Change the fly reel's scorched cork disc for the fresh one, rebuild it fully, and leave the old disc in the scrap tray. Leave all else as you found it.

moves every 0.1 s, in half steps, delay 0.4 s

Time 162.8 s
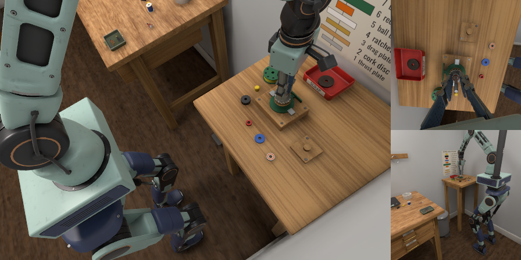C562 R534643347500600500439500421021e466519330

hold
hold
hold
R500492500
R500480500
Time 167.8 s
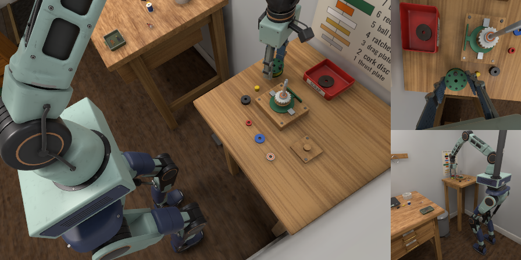C562 R532651377500600500439500421056e466530345

R505442422
R506466407
R506486407
R505502422
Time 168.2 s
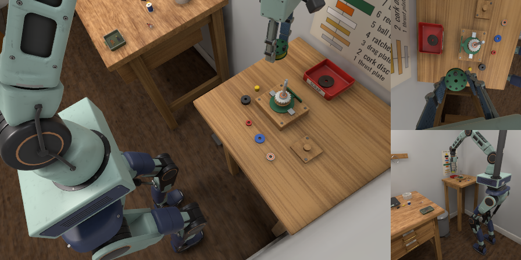C562 R532629374500600500439500421056e460520339

R502510445
R502518470
R501522487
hold
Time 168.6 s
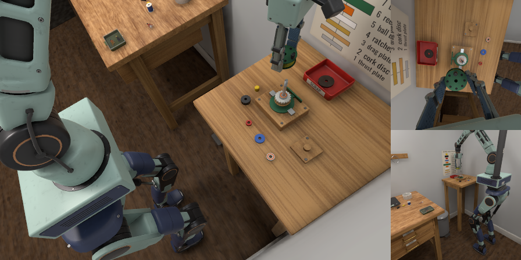C562 R533621355500600500439500421056e458513329

R500504500
hold
hold
R501504499
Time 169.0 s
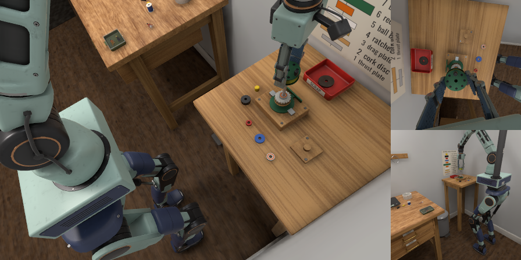C562 R534624347500600500439500421056e459512327

R500508497
R500512497
R500510500
R500506500
hold
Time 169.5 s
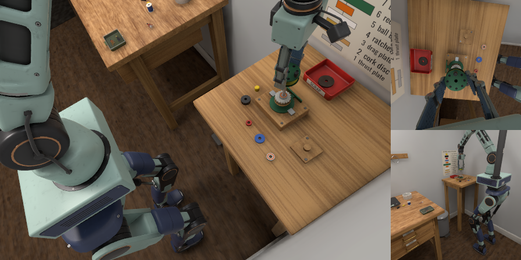C562 R534625347500600500439500421056e459512327

hold
hold
R500508500
R500520500
